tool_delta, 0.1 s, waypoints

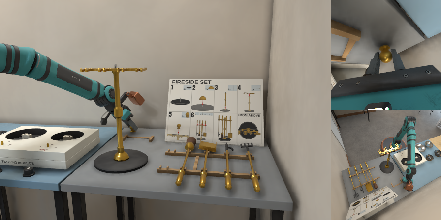R -168 395 1327, 48 78 40, -65 0 76, 30. Base. Camera 425, 0 23 97, 100 2 0

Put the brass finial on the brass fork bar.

R487500482499501499470 B500500500
